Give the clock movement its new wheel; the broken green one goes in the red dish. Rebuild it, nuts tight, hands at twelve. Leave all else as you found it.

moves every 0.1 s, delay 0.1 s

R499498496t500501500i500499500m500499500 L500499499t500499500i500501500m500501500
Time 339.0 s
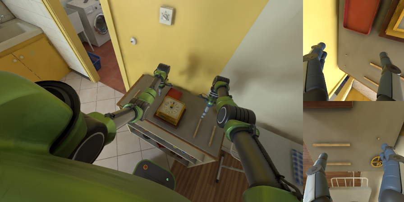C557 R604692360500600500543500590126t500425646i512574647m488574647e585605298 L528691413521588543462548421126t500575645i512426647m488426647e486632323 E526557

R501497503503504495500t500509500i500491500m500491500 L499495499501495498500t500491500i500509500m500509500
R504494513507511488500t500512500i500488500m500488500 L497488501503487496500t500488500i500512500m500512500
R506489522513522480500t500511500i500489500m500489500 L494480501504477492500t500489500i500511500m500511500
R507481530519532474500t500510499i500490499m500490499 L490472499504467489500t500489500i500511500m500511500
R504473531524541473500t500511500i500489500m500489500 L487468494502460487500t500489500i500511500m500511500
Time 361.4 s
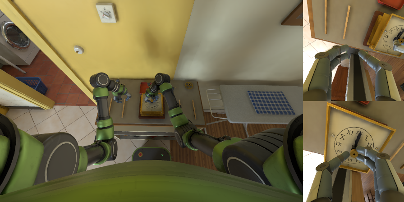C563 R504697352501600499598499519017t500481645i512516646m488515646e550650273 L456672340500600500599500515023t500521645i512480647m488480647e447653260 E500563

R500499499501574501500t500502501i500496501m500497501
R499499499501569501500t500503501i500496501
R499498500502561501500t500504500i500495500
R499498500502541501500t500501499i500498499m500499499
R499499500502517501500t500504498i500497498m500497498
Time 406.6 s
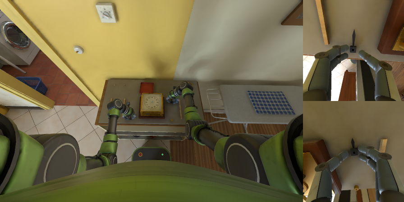C563 R548727366500600500600499496024t500479646i512520647m488520647e561647282 L460723328497600499600503496023t500521646i512481646m488480647e449654243 E500563

R495435495500500501500t500501499i500498499m500499499 L519438519500500491500t500498500i500502500m500503500
R483432488500500507500t500505498i500495498m500497499 L531441532500499485500t500497499
R470437480500499513500t500503500i500497500m500497500 L539449541499499481500t500501500i500499500m500499500
R457451472500498520500t500502500i500498500m500498500 L545458547499499479500t500497499i500503499m500502499
R449464467500498524500t500504499i500497499m500497499 L546465548499499480500t500500501i500501500m500501500
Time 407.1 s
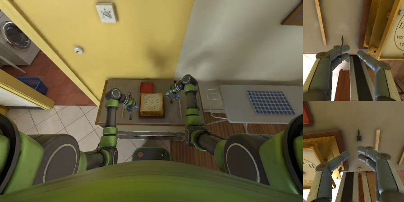C563 R542704363493600500600507496018t500482645i512517646m488518646e560650277 L470703338512599499599488497018t500518645i512482646m488483646e448654251 E500563

R450477467500498523500t500500501i500501500m500499500 L539477540500499482500m500500501
R457485472500499520500i500501500 L530488530500499485500
R472491481500499513500t500498501m500501501 L518497517501499489500
R485495489 L509499508
hold
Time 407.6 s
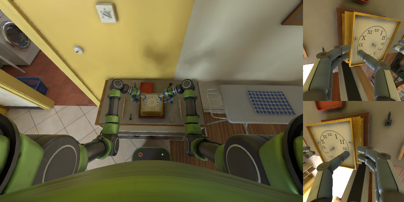C563 R525696352467594500594533499018t500482646i512517646m488517647e559653265 L484696352533594499594466499017t500518646i512483646m488483647e448652266 E500563

hold
R500500499500500501500
R500500499
hold
hold
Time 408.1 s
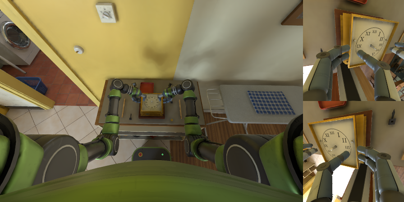C563 R524696352466594500594534499018t500482646i512517646m488517647e559653265 L484696352534594500594466499017t500518646i512483646m488483647e448652266 E500563

hold
R500499499
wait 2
R500506499 L500506500
R499513499 L499513501499500500500
R499518499 L499517501
R499517499 L500517500
R496512499 L504512499
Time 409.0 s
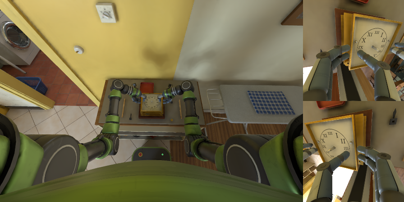C563 R524699352465594500594535499018t500482646i512517646m488517647e559653265 L484699353534594499594466499017t500518646i512483646m488483647e448652267 E500563

R492506499 L508507499
R489502499 L510502498
R489500499 L510500498
R492498499 L507497499
R495495499i500498500 L505495499m500502499
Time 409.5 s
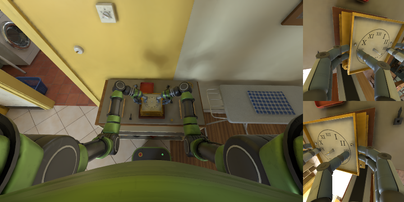C563 R521702352466594500594534499021t500482646i512520647m488520647e558653265 L486702353534594499594466499020t500518646i512480647m488480648e449652267 E500563

R497487499i500496500m500495499 L504487499m500505499
R497477499i500494499 L503477499i500506499m500506498
R498470499i500492499m500492498 L503470499m500508498
R498469498i500491498m500491498 L502469498i500509498m500509497
R499478498i500496499m500496499 L501478498i500504499m500503499
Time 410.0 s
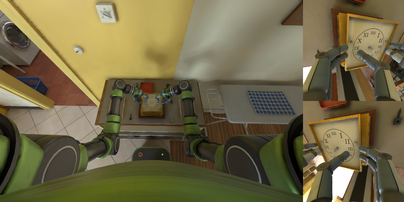C563 R520695352466594500594534499018t500482646i512517647m488517647e558653265 L487696353534594499594466499018t500518646i512483647m488483647e449652267 E500563

Ri500501500m500501500 Li500499500m500499500
Ri500502500
hold
hold
hold
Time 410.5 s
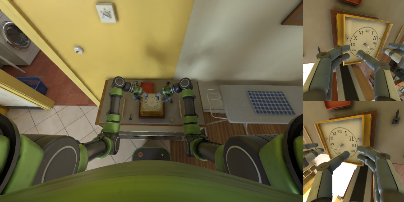C563 R520692352466594500594534499018t500482646i512517647m488517647e558653265 L488692353534594499594466499017t500518646i512483647m488484646e449652267 E500563

R508506499501500500500 L492505499501500500500
R514513499 L486512499
R514521499 L486520499
R508525499 L492525499
R503524499500501499500 L496524499
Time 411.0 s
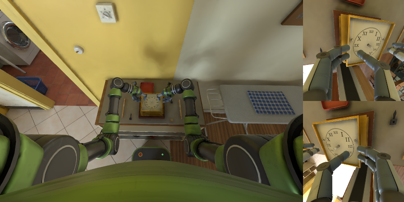C563 R524696352465594501594535499018t500482646i512517647m488517647e559653265 L484696353534594499594466499017t500518646i512483647m488484646e448652267 E500563

R500520499 L500521499
R496513499 L504513499
R492507499 L508506499
R490502499 L510502499
R490500499 L510500499
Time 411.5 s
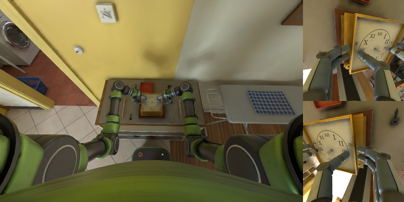C563 R523702352466594501594534498018t500482646i512517647m488517647e559653265 L485702353534594499594466499017t500518646i512483647m488484646e449652267 E500563

R493499499
hold
L504500499i500504500m500503500
Ri500495499m500495499 Li500505499m500505500
Ri500494499m500494499 Li500506499
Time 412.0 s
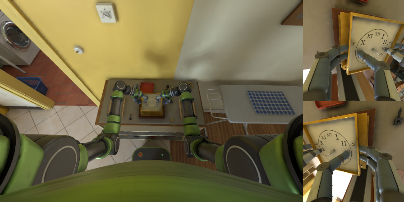C563 R521702353467594501594533498022t500482646i512521647m488521647e558653265 L487702353534594499594466499021t500518646i512479648m488479647e449652267 E500563

Ri500493499m500493499 Lm500507499
Rm500492499 Li500508498m500508498
R497499499i500492499 L503499498
R497498499i500491498m500491498 L503497499i500509498m500509498
R497496499 L503496499i500510498m500510498
R497494499i500490497m500490497 L503494499i500510497m500511497
R497492499m500489497 L503492498i500511497
R497491499i500489497 L503491498i500512496m500512496
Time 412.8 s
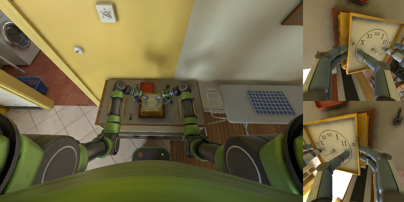C563 R521702352467594501594533498022t500482646i512521648m488521648e558653265 L487701353534594499594466499022t500518646i512479648m488479648e449652267 E500563

Ri500488496m500488496 L503492498i500513496m500513496
R497495498m500487496 Lm500513496
Ri500487496 Li500514496m500514496
Ri500487496m500486496 Li500514495m500514495
Ri500486495m500486495 Li500514495m500514495
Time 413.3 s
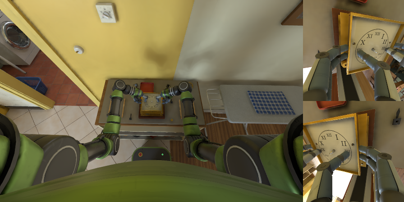C563 R521700352467594501594533498021t500482646i512520647m488520648e558653265 L486700353533594499594467499020t500518646i512481647m488481647e449652267 E500563

Rm500485495 Li500514495m500515495
R496497499i500485495 L504497499i500514495
R496489499m500485495 L504490499m500515495
R496481499i500485495m500484495 L504481499501501499500i500514495
R496475499m500484494 L504475499i500515495m500515494
R496475499i500484495m500484494 L504474498
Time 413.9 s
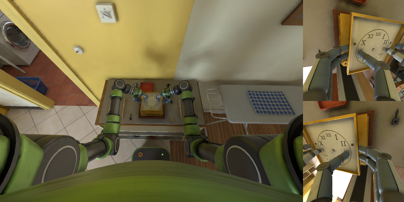C563 R521696352467594501594533498020t500482646i512519647m488519647e558653265 L486696353533594500594467499019t500518646i512482647m488482647e449652267 E500563

R496481499m500484494 L505481498m500515494
Ri500485494m500484494 Li500515495m500515495
Ri500485494
R495496499 Lm500515495
hold
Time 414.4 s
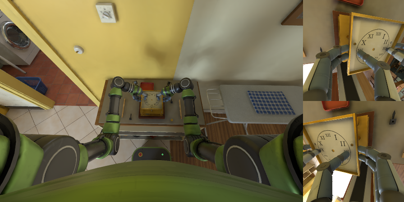C563 R522692352467595501594533498019t500482646i512518646m488518646e558653265 L486692353533594500594467498018t500518646i512482647m488482647e449652267 E500563

Ri500485495
R493498499m500484495 L502498498500500499500i500516495m500516495
R480498499501497502500 L490498496500498499500
R464498501501494501500 L474498494500495498500
R445498502501491501500 L455499492500492498500
R431498502500489501500m500483494 L442500490501490498500m500516494
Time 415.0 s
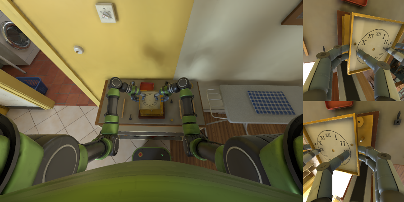C563 R516692353467594500594533501019t500482646i512518647m488518647e557652266 L481691352533594501594467502018t500518646i512483647m488482647e448652266 E500563

R423499502500489501500 L434501489501490498500
R420500502500489501500i500484495 L431502488501489499500
R419503501501489501500 L431504489500490499500i500516494
R419506501501489502500 L432507489500490499500m500516494
R420508500501490502500i500484494 L432510490500491499500
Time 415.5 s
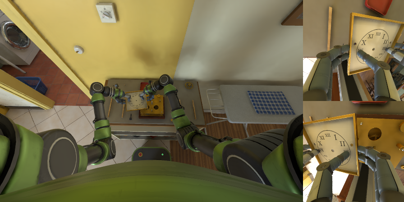C563 R486693354469595495593532516019t500482646i512517647m488517647e548648278 L451693348534594506593466516018t500518646i512483647m488483647e444653260 E500563

R420510499500492502500 L433512491500492499500
R420512498500494502500 L433514492500494500500
R422516496500496502500 L434518493
R428525494501499502500 L438527496501500500500
R437535491501504502500 L446538499500505499500
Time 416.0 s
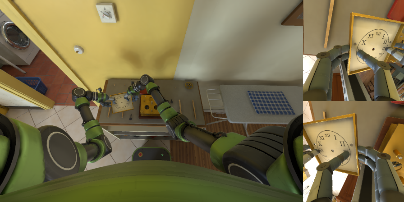C563 R458700354469595492592532523018t500482646i512517647m488517647e535641288 L423700345533594509591466524018t500518646i512483647m488483647e437652264 E500563

R452547487501511502500 L460550505500512499500
R468554485500517502500 L475557509500517499500
R481552486500517502500 L490554509500518500500
R490544489501514501500 L500545506501515500500
R494532492501510501500 L505533503501511500500
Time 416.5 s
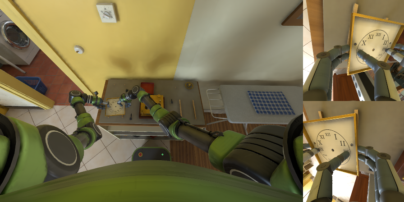C563 R446721350468595498594532507018t500482646i512517647m488517647e529638288 L410720348534594503594466507017t500518646i512483647m488483647e424644279 E500563

R496522494501507501500 L507524501500507499500
R496515496501505502500 L507518500500505499500i500515494
R495511497i500485494m500484494 L507515499500504499500
R495506498501502502500 L507510499
Rm500485494
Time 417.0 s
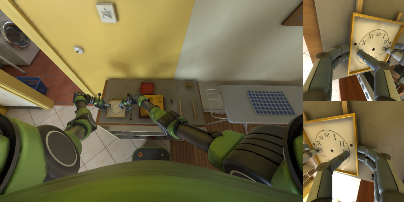C563 R446729349468595501595532500016t500482646i512515645m488515645e526637290 L410728349534594501594466500017t500518646i512483646m488483646e419639287 E500563

R495500498500501501500
Ri500489497m500488496 Li500514495
Rm500489497
Ri500490498
R496498498t500496500i500496499m500495499 L508502497t500504500i500509496m500510496
R502498498t500493499i500499499m500498499 L502502497t500506500i500506497m500507497
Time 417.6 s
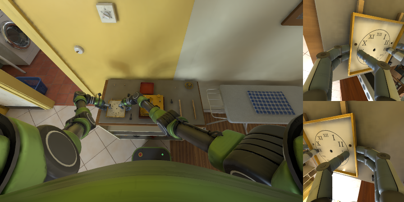C563 R446729350468595501595532499016t500481646i512514645m488514645e526637290 L409728350533594501594467500017t500519646i512484646m488484646e418639289 E500563

R508498498t500494500i500500499m500500499 L495501497i500505497m500506497
R512499498t500497500i500501500m500501500 L491501497i500503498m500504498
R513496498i500503501m500503501 L491499497i500500499m500501500
R510481498i500507502m500507502 L493498498i500494502m500494502
R506463499i500507502m500507502 L497496498i500491503m500491503
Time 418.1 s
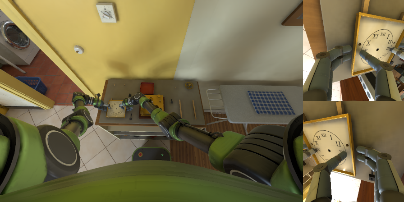C563 R449728349467594501594533499025t500475645i512517645m488517645e530640286 L407729349535594500594465499021t500524646i512485644m488486644e415636291 E500563

R506442500m500506501 L499486498i500492503m500491502
R511429501500501500500 L503475498
R527429506500506497500 L514470496500504502500
R545439511499512493500i500501500 L529471494500508505500
R563456517498519491500 L550474490501510508500i500499500
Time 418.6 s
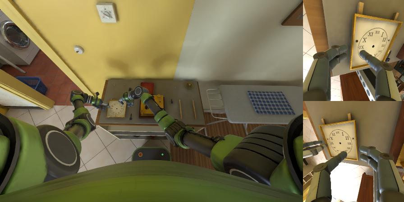C563 R456704351469595503595531495030t500475645i512522647m488523646e539647277 L410722349533594499594467496029t500524646i512478647m488477646e422642284 E500563

R575471521498522489500 L567475487502510510500
R581482523497524489500 L578475484503511511500
R583487524497524488500 L583475483504513511500
R583489524496524488500 L584475482504515510500
R583490525495524488500 L584475483504517510500
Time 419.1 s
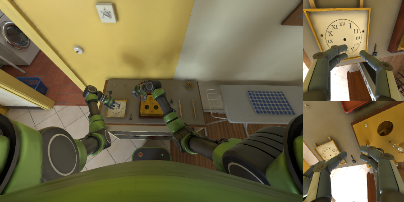C563 R486695360485599506592516465030t500475645i512523647m488523646e547650272 L437712344518598499596482480029t500524646i512477647m488477646e440652267 E500563

R583492525495523489500 L584475483503519509500
R579497524495522490500 L584476483503519508500
R564508519495518492500 L583476483503520508500
R546516513496513494500 L581477483503519508500
R526516507498508496500 L571479486503517507500
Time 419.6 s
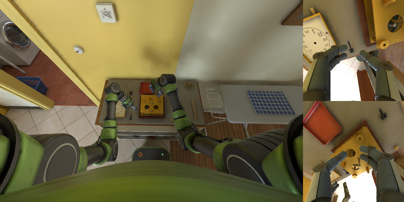C563 R513695369497600501581503441030t500475645i512523647m488523646e551650274 L466704338506600500590494457029t500524646i512477647m488477646e448654260 E500563

R513510503 L557484488502514505500
L537489492
hold
L507497498500502500500
hold
